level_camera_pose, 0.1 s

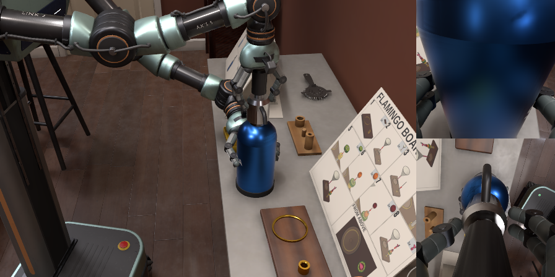R 102 543 896, 0 100 0, -96 0 -28, 54, tips 0 -37 146, 12 35 147, -12 35 147. L 104 721 898, 27 26 -93, -96 0 -28, 92, tips 0 56 146, 12 -53 147, -12 -53 147. Base. Camera 815, -2 59 81, 100 3 0
R525636474500600500404500472054t500500500i500500500m500500500 L526680475527526407404500472092t500500500i500500500m500500500 B500500500

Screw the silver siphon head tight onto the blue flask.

R525636474500600500404500472063t500495500i500504500m500504500 L526680475527526407404500472078t500469498i500523499m500522499
